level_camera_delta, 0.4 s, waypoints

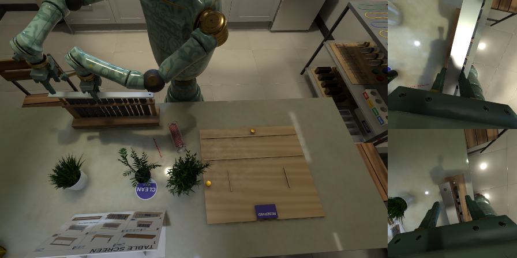R -612 693 594, -12 99 -2, -6 1 100, 60. L -445 746 588, -9 100 -1, -6 1 100, 30. Base. Camera 1013, 2 88 48, 100 -2 0

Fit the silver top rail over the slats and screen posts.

R500500500 L489501524500501500471 B500500500
